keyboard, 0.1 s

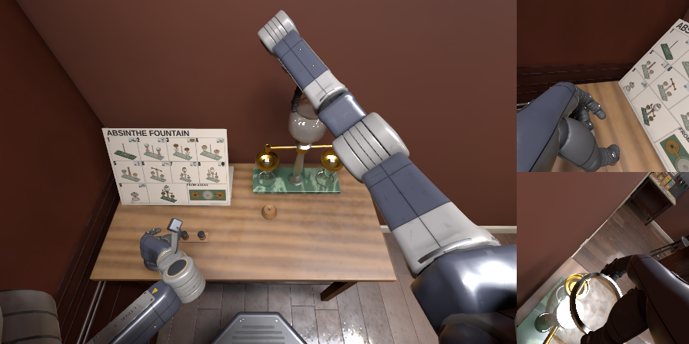R 152 445 554, -1 100 0, 99 1 13, 87, tips 13 -3 124, 24 99 125, 6 99 125, -10 41 58, -22 41 52. L -261 659 266, 1 71 71, 100 0 0, 26, tips 15 -18 124, 15 -75 126, 6 -44 74, -10 -40 66, -22 -39 60. Base. Head 0 54. Camera 833, 0 81 59, 100 0 0

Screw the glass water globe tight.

R> q8 z7 thumb 0 -2 -1 index 0 2 -1 middle 0 2 0 ring 0 0 1 L> x1
